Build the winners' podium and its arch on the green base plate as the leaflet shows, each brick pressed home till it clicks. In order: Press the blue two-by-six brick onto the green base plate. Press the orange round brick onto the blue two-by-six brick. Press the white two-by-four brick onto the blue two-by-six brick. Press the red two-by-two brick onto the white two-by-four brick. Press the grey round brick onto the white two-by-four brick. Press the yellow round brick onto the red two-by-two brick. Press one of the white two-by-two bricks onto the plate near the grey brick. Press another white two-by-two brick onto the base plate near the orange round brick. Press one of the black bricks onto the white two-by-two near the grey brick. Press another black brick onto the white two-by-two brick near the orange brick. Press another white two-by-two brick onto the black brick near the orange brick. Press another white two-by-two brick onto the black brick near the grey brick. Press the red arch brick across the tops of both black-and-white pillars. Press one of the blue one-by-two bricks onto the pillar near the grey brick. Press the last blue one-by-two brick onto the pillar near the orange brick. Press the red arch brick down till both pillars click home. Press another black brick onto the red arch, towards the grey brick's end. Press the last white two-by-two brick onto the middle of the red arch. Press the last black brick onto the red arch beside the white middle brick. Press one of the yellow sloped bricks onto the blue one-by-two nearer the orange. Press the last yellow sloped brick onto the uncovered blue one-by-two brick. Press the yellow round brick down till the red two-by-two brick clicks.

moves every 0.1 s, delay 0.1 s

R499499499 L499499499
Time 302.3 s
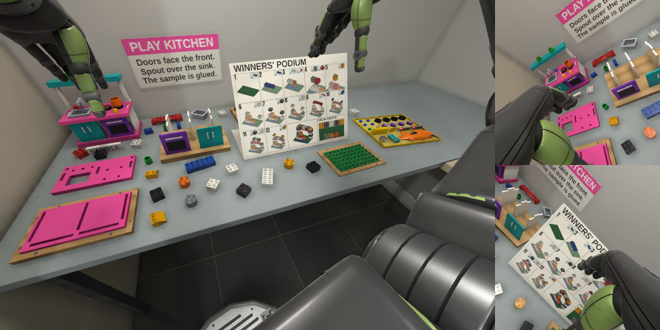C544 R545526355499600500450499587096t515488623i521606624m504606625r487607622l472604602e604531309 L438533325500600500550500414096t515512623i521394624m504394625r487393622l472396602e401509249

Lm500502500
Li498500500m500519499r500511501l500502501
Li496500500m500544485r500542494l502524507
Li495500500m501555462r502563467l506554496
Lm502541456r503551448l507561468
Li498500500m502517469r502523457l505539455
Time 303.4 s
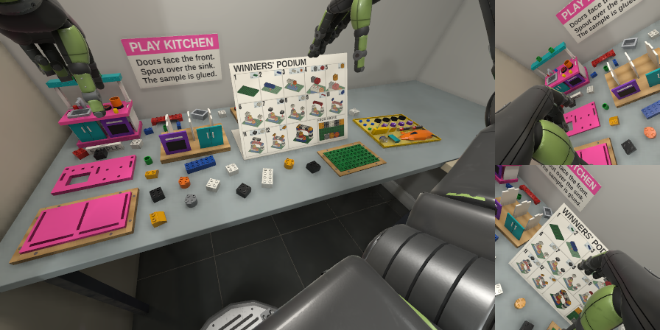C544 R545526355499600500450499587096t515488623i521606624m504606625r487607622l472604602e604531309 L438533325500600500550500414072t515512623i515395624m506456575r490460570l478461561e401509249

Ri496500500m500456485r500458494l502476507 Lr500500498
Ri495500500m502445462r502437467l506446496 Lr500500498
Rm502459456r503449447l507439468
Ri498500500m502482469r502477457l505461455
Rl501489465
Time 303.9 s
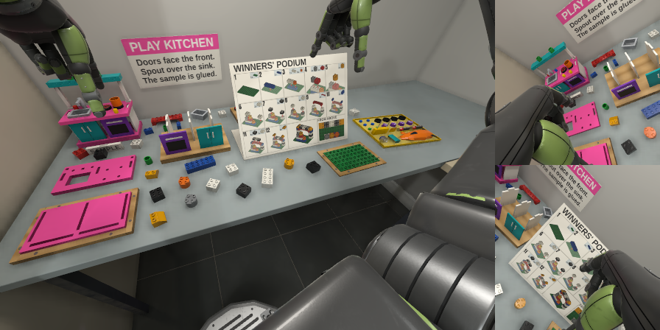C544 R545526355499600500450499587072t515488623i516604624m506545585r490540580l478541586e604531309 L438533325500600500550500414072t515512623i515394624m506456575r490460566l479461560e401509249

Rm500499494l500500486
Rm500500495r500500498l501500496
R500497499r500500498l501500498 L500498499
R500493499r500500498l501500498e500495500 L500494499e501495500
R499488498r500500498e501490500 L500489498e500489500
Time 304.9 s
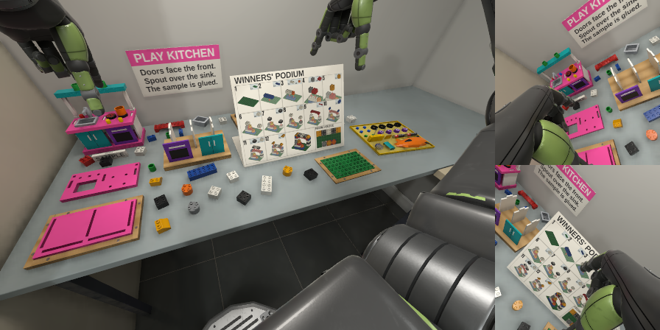C544 R545525355499600500450500587072t515488623i515605624m506543574r490540567l479539560e603532309 L438532325500600500551500414072t515512623i515394624m506456575r490460566l479461560e401510249

R499476498e499479500 L500477498e501479500
R499480499e500482500 L499480498e500481500
R499480499e500482500 L499480499e500481501
R500480499e501481500 L499481499e500480501
R500479498e501480500 L500479499e500479500
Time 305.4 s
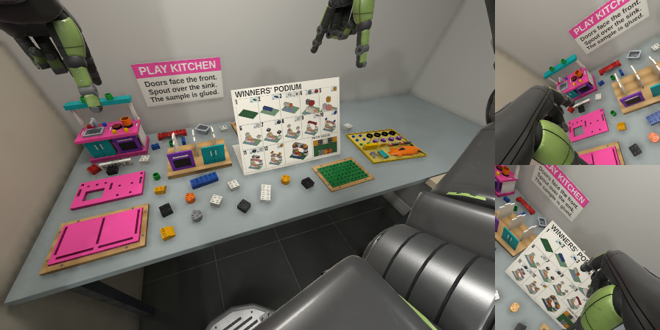C544 R545524355499600500450499587072t515488623i515605624m506543574r490540567l479539560e603531309 L438531325500600500551500414072t515512623i515394624m506456575r490460566l479461560e401509249

R500478498e500480500 L500478498e501478500
R499478498e500480500 L500479498e501479500
R499478498e500480500 L499479498e501480501
R499479498e501481500 L499479499e500481501
R500479498e501481500 L499479499e500480501
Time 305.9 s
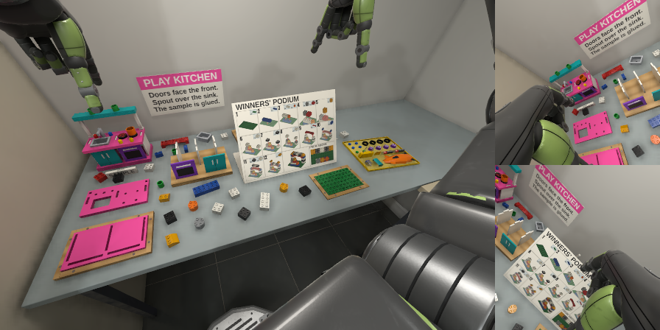C544 R545524355499600500450499587072t515488623i515605624m506543574r490540567l479539560e603531309 L438531325500600500550500414072t515512623i515394624m506456575r490460566l479461560e401509249

R500478499e500479500 L500478498e501479500
R500479499e500480500 L500479498e501480500
R499480498e501482500 L500481498e500481501
R499479498e501480500 L500479498e500480501
R499478498e500479500 L499477498e500478500
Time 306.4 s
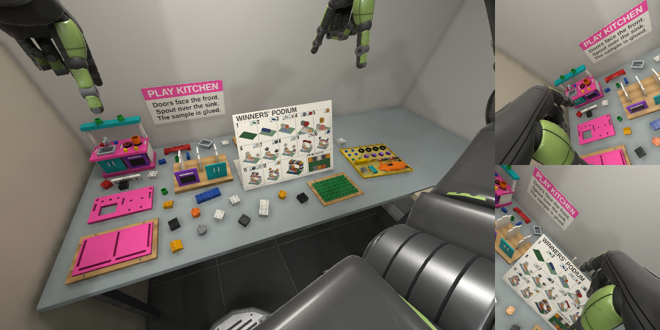C544 R545525355499600500450499587072t515488623i515605624m506543574r490540567l479539560e603532309 L438532325500600500550500414072t515512623i515394624m506456575r490460566l479461560e401509249

R500477498e500479500 L499477498e501478500
R500479498e501481500 L500480498e500480501
R500482498e502483499 L500483498e499481501
R499488498e502487499 L500488498e499485501
R499493498 L499494498e500492501
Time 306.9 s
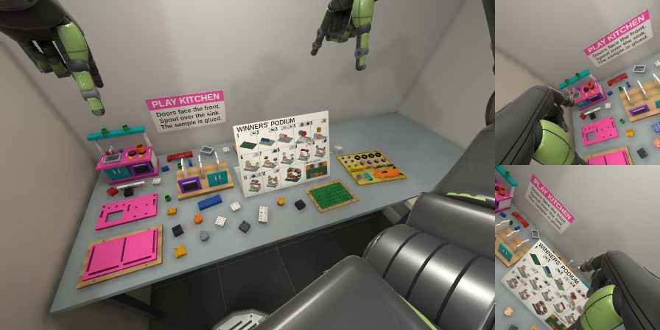C544 R545526355499600500450499587072t515488623i515605624m506543574r490540567l479539560e604532309 L438533325500600500550500414072t515512623i515394624m506456575r490460566l479461560e401510248

R500497498
hold
L500497498
hold
hold
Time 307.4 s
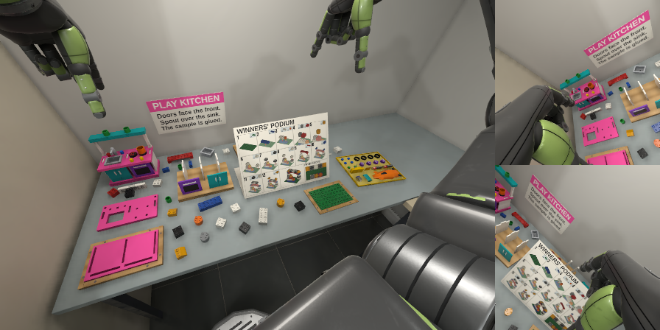C544 R545526355499600500450500587072t515488623i515605624m506543574r490540567l479539560e604532308 L438533325500600500550500414072t515512623i515394624m506456575r490460566l479461560e401509248

R491509499t500511501i500489501 L506510494500502500500t500489501i500511501
R483521499 L514522489500503500500t500488501
R476532499t500514501i500487501 L520532485500504500500t500486501i500513501
R471538499500501500500t500512500i500487500 L525538483500506500500t500488500i500513500
R469541499t500513500i500487500 L527541482500506500500t500487500i500513500
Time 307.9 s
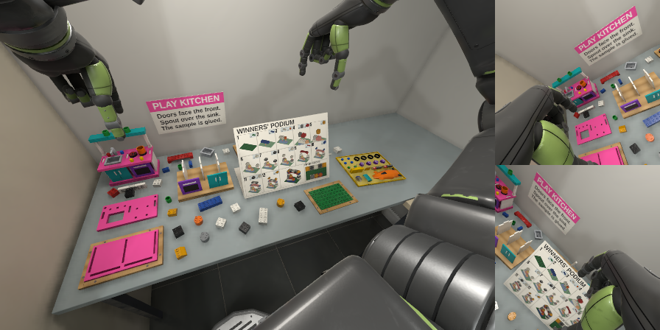C544 R537537355500600500450500587051t515501624i515592625m506543574r490540567l479539560e604534309 L445544320500600500546500411052t515498624i515408625m506456575r490460566l479461560e399512249

R469541500t500513500i500488500 L527542481500506500500t500488500i500512500e499510508
R470541499501501500500t500503500i500497500 L527542481500506500500t500497500i500503500e501510509
R470541499t501515498i501485498m500500498r500500498l500500498 L527541482500506500500t501485498i501515498m500500497r500500498l500500498e504511513
R469541499t500502500i500497500m500500501r500500499l500500499 L527542482500506500500t500498500i500503500m500500499r501500500l500500499e506513516
R469541500500501501500t499503500i499499500m500500501l501500500e487494511 L527542482500506500500t499497500r500500501l500500501e508513518
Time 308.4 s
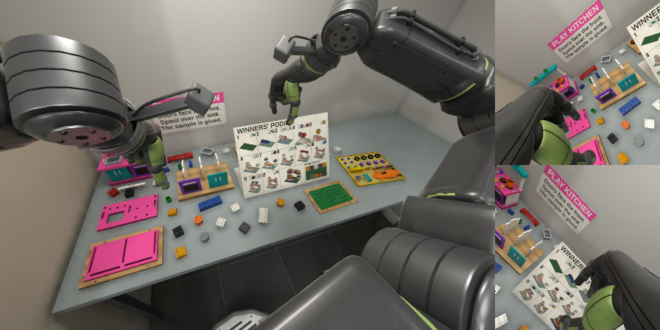C544 R520561356500600501452500587025t516519624i516573625m506543573r490540566l479539559e602537313 L460568311500600500535500406025t516481624i516427625m506456573r490460565l479461559e398518254

R469541500t499498501i499504501r500500501l500500501 L525543483500506500500t499502501i499496501m500500501r500500501l500500501e510516520
R469540499 L522544484500507500500e511519520
R469541499500501500500 L518547487500507500500e510522519
R469541499 L515549489500506499500e510526519
R469541500 L510550492500506499500e507530516
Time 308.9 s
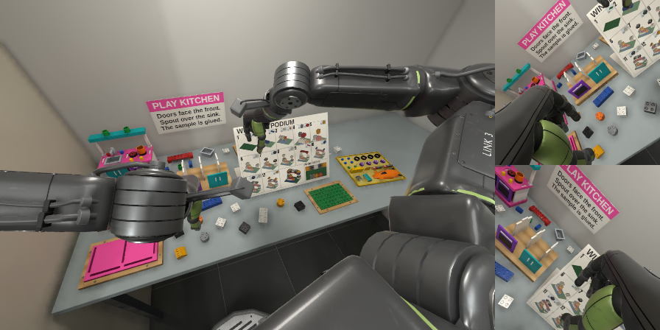C544 R503584356500600500453500588027t515518625i515576625m506543574r490540566l478539560e592534321 L473593303500600500523500403027t515482625i515424625m506456574r490460566l478461560e404527264

R469541500 L506551495500506500500e506532514
R470541500501501500500 L503553497500506500500e504534511
R470540500 L501552498500506500500e503534508
R470541499 L500550498500506500500e501535505
R469541500 L499546499501505500500
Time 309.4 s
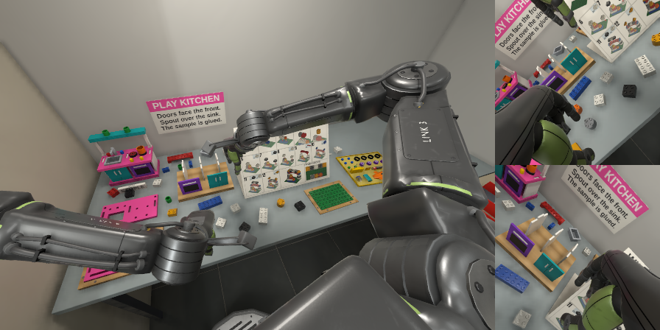C544 R486608357500600500454500589027t515518625i515576625m506543574r490540566l478539560e573536332 L476623301500600499512499401027t515482625i515424625m506456574r490460566l478461560e407545271

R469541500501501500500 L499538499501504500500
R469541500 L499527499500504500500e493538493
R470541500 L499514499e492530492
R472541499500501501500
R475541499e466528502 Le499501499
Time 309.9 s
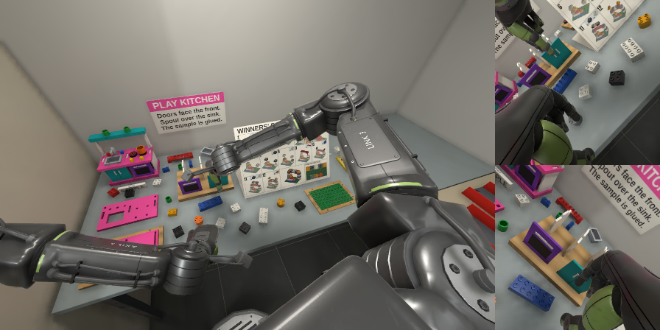C544 R469631358500600500455500589027t515518625i515576625m506543574r490540566l478539560e552547339 L476638301500600499505499400027t515482625i515424625m506456574r490460566l478461560e405563270

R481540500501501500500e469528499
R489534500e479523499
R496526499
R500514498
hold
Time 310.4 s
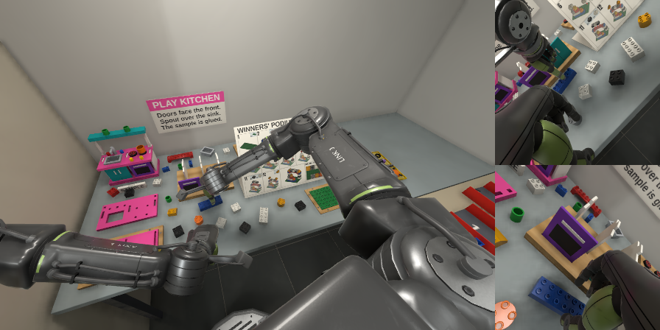C544 R462650358500600500456500590027t515518625i515576625m506543574r490540566l478539560e539560339 L476637301500600500505500400027t515482625i515424625m506456574r490460566l478461560e405563270

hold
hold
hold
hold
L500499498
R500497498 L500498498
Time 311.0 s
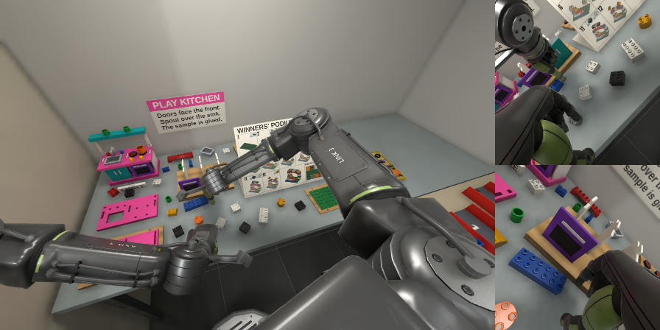C544 R462650358500600500456500590027t515518625i515576625m506543574r490540566l478539560e538561339 L476638301500600500505500400027t515482625i515424625m506456574r490460566l478461560e405563270

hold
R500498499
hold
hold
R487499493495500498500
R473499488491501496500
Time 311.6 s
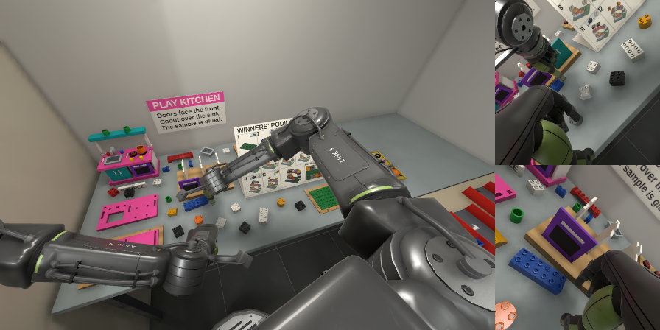C544 R462649358500600500456500590027t515518625i515576625m506543574r490540566l478539560e539561339 L476637301500600500505500400027t515482625i515424625m506456574r490460566l478461560e405563270

R468500487490501495500
R473504488490500495500e469504493
R483506491e479504494
R494507495
R499507498500500500500
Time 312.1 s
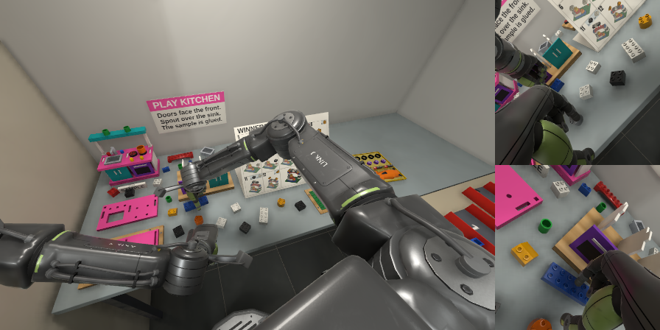C544 R450652352507598484457518589027t515518625i515576625m506543574r490540566l478539560e525562336 L476638301500600500505500400027t515482625i515424625m506456574r490460566l478461560e406563270

R501507499
hold
hold
R505501498
R509501496i500501500
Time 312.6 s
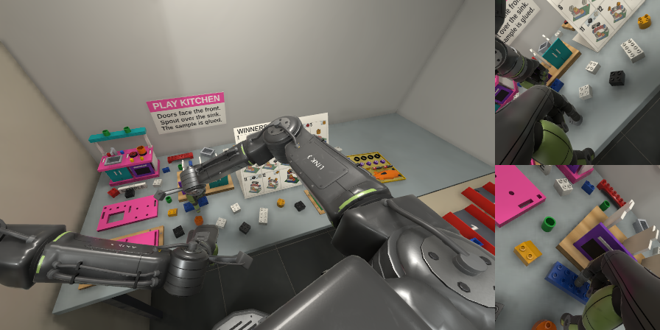C544 R449654352507598484457517589026t515518625i515575625m506543574r490540566l478539560e523564336 L476638301500600500505500400027t515482625i515424625m506456574r490460566l478461560e405563270

R513501495
R515501495
R516501495
R515500495
R509497495501500500500
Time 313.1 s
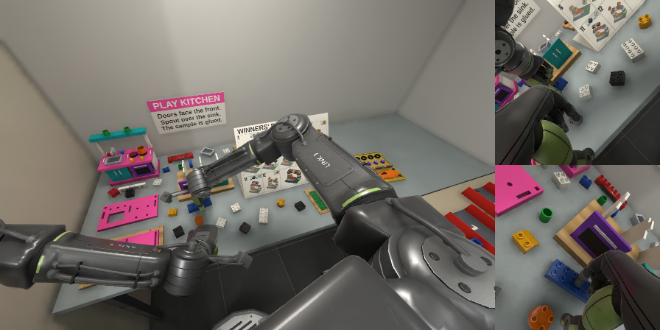C544 R455654350507599485457517589027t515518625i515575625m506543574r490540566l478539560e528563337 L476638301500600500505500400027t515482625i515424625m506456574r490460566l478461560e405563270

R503492498503500501500i499501501
R498489504506500503500e501494501
R495489510508500504500e498496500
R494491512508500504500i500499500e499499500
R494494511507500504500i500499499e499501500
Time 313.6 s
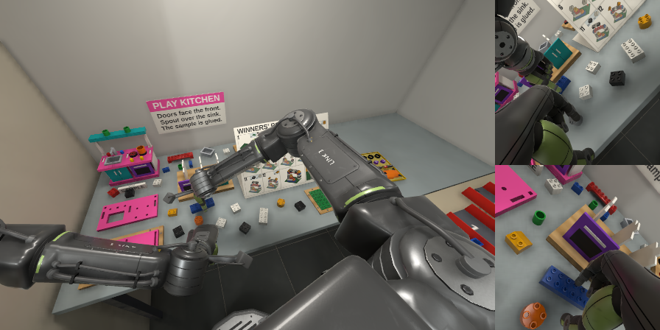C544 R456651352503600493456508590027t515518625i515577626m506543574r490540566l478539560e531562338 L476638301500600500505500400027t515482625i515424625m506456574r490460566l478461560e405563270

R497498506505500502500
hold
hold
R500499499
R500501499t500502499i500499500
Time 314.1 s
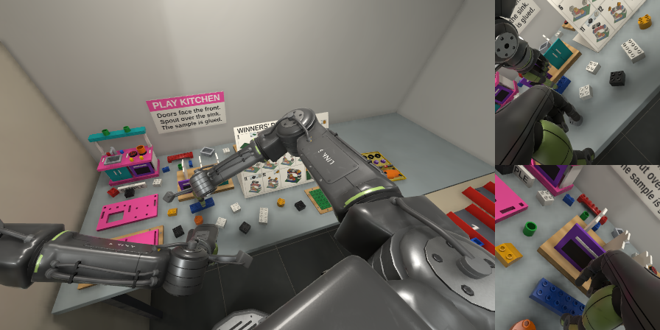C544 R454649355500600500456500590027t515518625i515576625m506543574r490540566l478539560e530561338 L476637301500600500505500400027t515482625i515424625m506456574r490460566l478461560e405563270

R498513500500501500500t501507499i501494500m500500499r500500499l501500499
R497524500t500505500i500496500m500501500r500501500l501500500
R498521499t500504500i500496500
R500511499t500503500i500496500m500500501
Rt500503500i500496500
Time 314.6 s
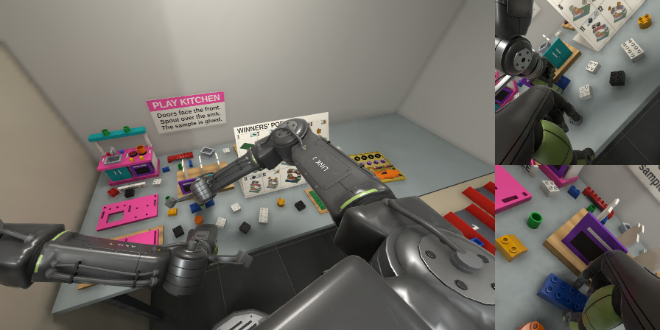C544 R453658356500600499457501590019t515524624i515572625m506544574r490541566l479539559e528567336 L476637301500600500505500400027t515482625i515424625m506456574r490460566l478461560e405563270

R500500499t500503500i500496500
Rt500499500i500499500
R500497499t501514496i502486496m500500498r500500498l500500499
R500487499t503528490i504472490m500500497r500500497l500500497e499491501
R500474499500499500500t504537484i506464484m500500497e503482503 L499499500
R501462500500493500500t504536485m500500497r500500497l501500497e510473505 L494500508
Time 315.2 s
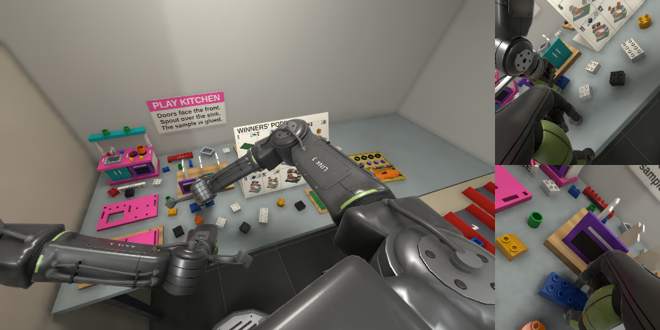C544 R453657356500600500457500590014t515527624i516568625m506543573r490541565l479539558e528567336 L476638301500600500505500400027t515482625i515424625m506456574r490460566l478461560e405563270

R502456501500487500500t504536485i506465484m500500497r500500497e517469506 L488501519
R502453505500484500500m500500497l501501498 L482501529
R504454507499483500500m500500497r500500497l500500498 L478502535e490492494
R504452510500482500500 L475501539e492491495
R506456512500483500500m500500497r500501497l500500498 L475503539e494495496
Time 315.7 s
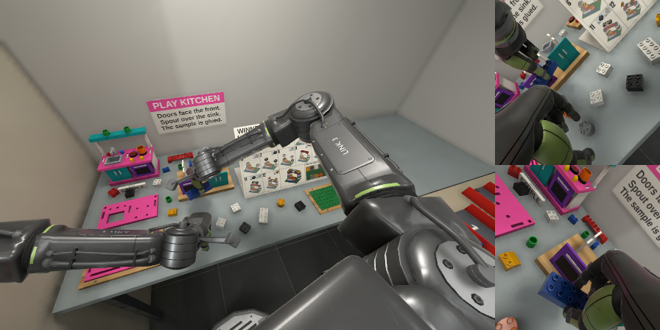C544 R454634358500600500438500578013t515527624i516567625m506543568r490540561l479540555e538550339 L469639313500600499505499400027t515482625i515424625m506456574r490460566l478461560e402560268

R507457515499483500500 L475503539e497498498
R508457518500483500500m500500497r500501498l500501498 L476505539501500499500e501499501
R509460519500483500500 L478511535e503505502
R509462518500484500500t504536484m500501498r499501498l500501499 L482515528501500500500e507511504
R507469515500487500500 L490519515e507513504
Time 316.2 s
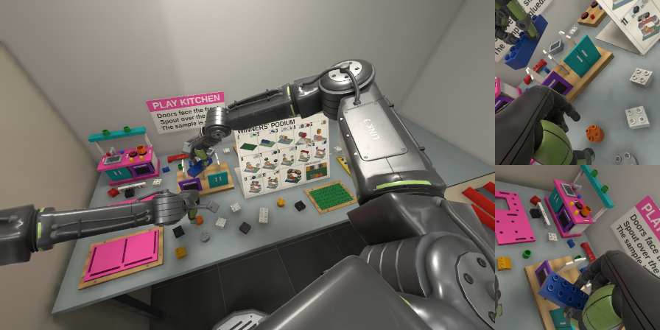C544 R458610367500600500416500554013t515527624i516567625m506544564r490541557l479540552e549536337 L455643334501600499505499400027t515482625i515424625m506456574r490460566l478461560e402559267

R505477510500490500500 L497519505
R503489503500494499500 L499513499
R501494500
hold
hold
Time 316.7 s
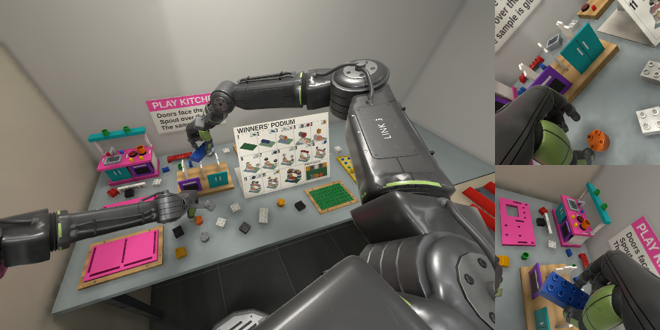C544 R460600372500600500409500541013t515528624i516567625m506545563r490542556l478541551e552536337 L453650339500600500505500400027t515482625i515424625m506456574r490460566l478461560e404564268

hold
hold
hold
R499500498
hold
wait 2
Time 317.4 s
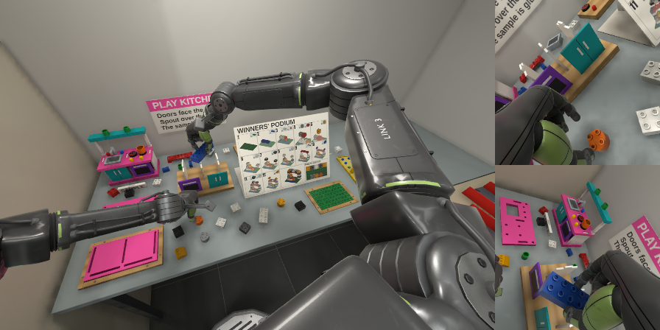C544 R460601372500600500409500541013t515528624i516567625m506545563r490542556l478541551e552537337 L453650339500600500505500400027t515482625i515424625m506456574r490460566l478461560e404564268

L502507496e501513498
R500498498 L504515493t500497500i500501500e500523495
L503518494t500493499i500505499m500500499r500500499l500500499
L500516497t500494500i500505500m500500501r500499500l501500500
L500512499t500495500i500504500
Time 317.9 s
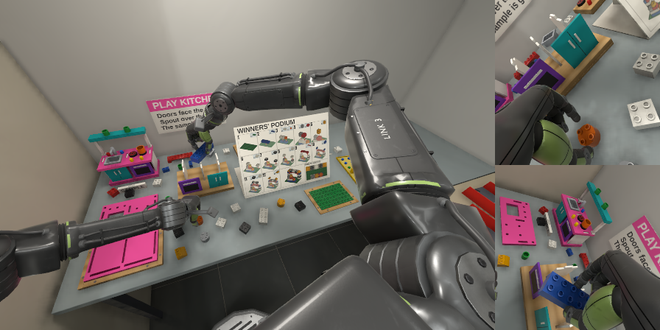C544 R460601372500600500409500541013t515528624i516567625m506545563r490542556l478541551e552537337 L454657337500600500505500400022t515478624i515427625m506456573r490460566l478461559e404571267

L500509499t500497500i500503500m500500501
L500504498t500496500i500504500
Lt500496500i500504500
Lt500495499i500505499
L500497499t502480494i503520494m500500497r500500497l500500498
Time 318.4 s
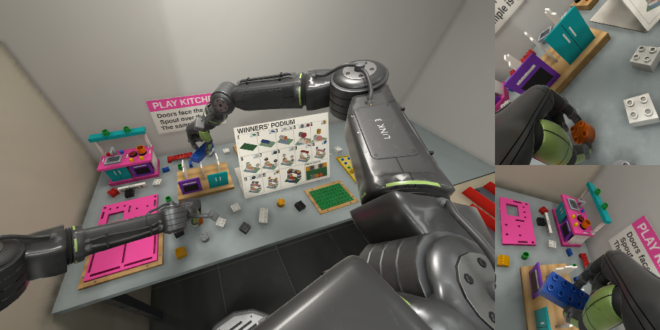C544 R460601372500600500409500541013t515528624i516567625m506545563r490542556l478541551e552537337 L454660337500600500505500400016t515474625i515430626m506456574r490459566l479461560e405574267

L500486499t504467487i505532487
L499473499501498500500t504463483i506536484m500500497r500500497l500500497
L495466499500492500500t504463483i505537483m500500497r500500497e495481501
L490466500500486500500m500500497r500500497l501499498e497481502
L483469502500483500500i506537483m500500497r500500497l501499498e496482501
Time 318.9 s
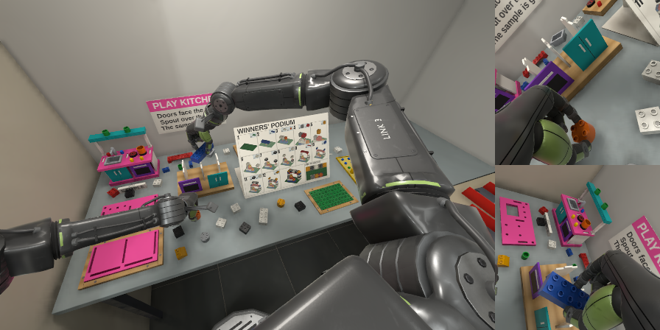C544 R460601372500600500409500541013t515528624i516567625m506545563r490542556l478541551e552537337 L452649337500600500513500401013t515471624i516431625m506456570r490460562l479461556e403569266

L476474503500482500500m500500497r500500497l500499498
L471478505500482500500
L468482506500482500500m500500497r500499497l500500498
L466485506500482500500
L466488506500482500500t505464484m500500497l500499498
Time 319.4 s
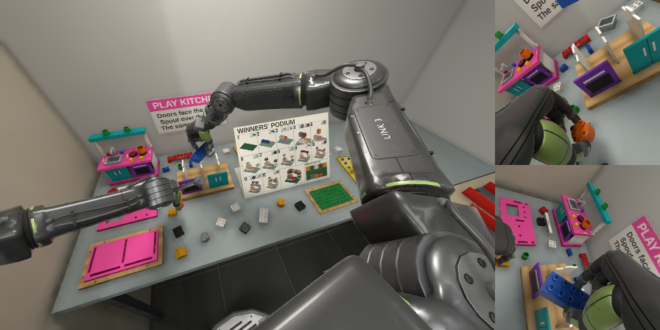C544 R460601372500600500409500541013t515528624i516567625m506545563r490542556l478541551e552537337 L438637341500600500546500411013t514471624i515431625m506456565r490459558l479460553e399562265

L466489506500482500500
R500500497 L466489506500482500500m500499498r499499499l500499499e501494502
R497507491 L466488506500482500500
R494516483 L467485506500483500500
R491524475 L470481505500483500500
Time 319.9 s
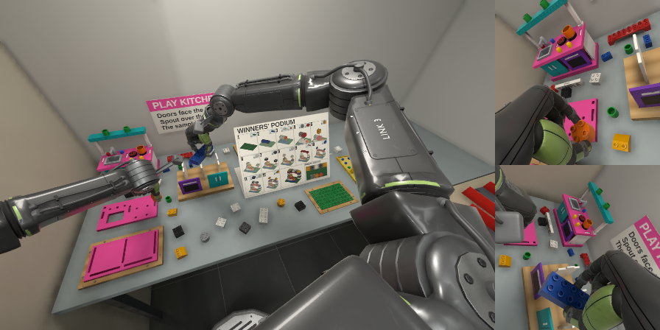C544 R459603370500600500409500541013t515528624i516567625m506545563r490542556l478541551e552537337 L419631345500600500573500432013t515471624i515431625m506455563r490458557l478458552e398559264

R489530470e486504502 L473476505500483501500
R488533467e483505502 L479467504500486501500
R489533467e482508502 L486459503500491500500
R489533467e481512502 L496452501500496500500
R489533467 L504448499
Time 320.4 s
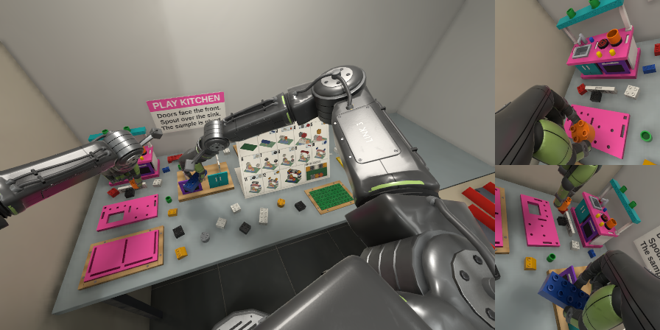C544 R454621354500600500409500541013t515528624i516567625m506545563r490542556l478541551e546539338 L407615348500600500588500452013t515471624i515431625m506455563r490458556l478458552e399553265

R489531468 L509447497
R490529471 L511448497e506474501
R492523478 L512450498e509474502
R495516483 L511453498e510477503
R498508491 L509462498e509482502
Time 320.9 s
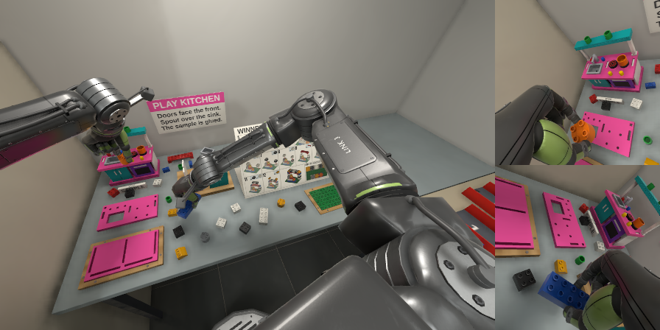C544 R448637340500600500409500541013t515528624i516567625m506545563r490542556l478541551e538551339 L412587347500600500588500452013t515471624i515431625m506455562r490458556l478458552e401538265

L507472498
R500499499 L504486498
L501495499
hold
hold
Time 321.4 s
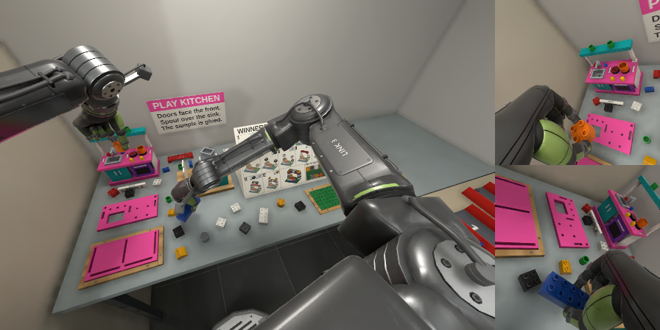C544 R448638339500600500409500541013t515528624i516567625m506545563r490542556l478541551e537553339 L414577347500600500588500452013t515471624i515431625m506455562r490458556l478458552e403532265

hold
B501499495
L500499498 B502497487
B504496477
B506494467
B508492458
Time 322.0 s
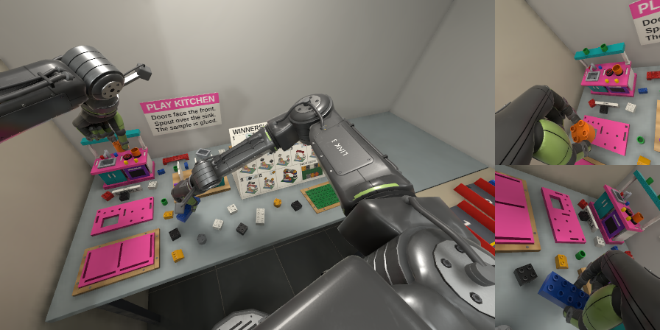C544 R448638339500600500409500541013t515528624i516567625m506545563r490542556l478541551e537553339 L414577348500600500588500452013t515471624i515431625m506455562r490458556l478458552e404532266

B509490451
B509488444
B510487437
B512486431
B512485427
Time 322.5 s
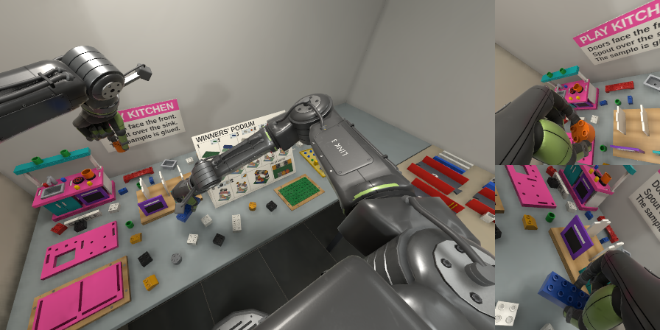C544 R448638339500600500409500541013t515528624i516567625m506545563r490542556l478541551e537553339 L415577347500600500588500452013t515471624i515431625m506455562r490458556l478458552e404532265

B513484423
B513484421
B513484420
B513484420
B513484422
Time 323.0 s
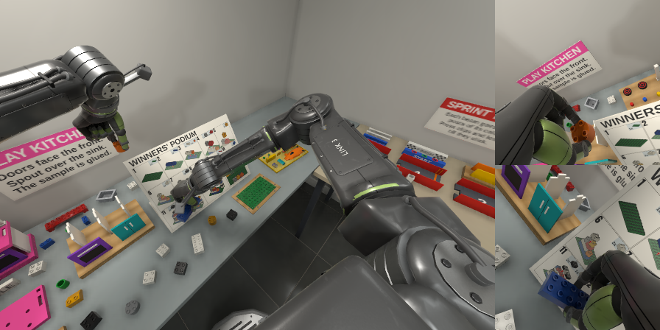C544 R448638339500600500409500541013t515528624i516567625m506545563r490542556l478541551e537553338 L415577347500600500588500452013t515471624i515431625m506455562r490458556l478458552e404532265

B513484424
B512485427
B511487432
Rt505536485r500501499l500501499 B510488438
B510489445
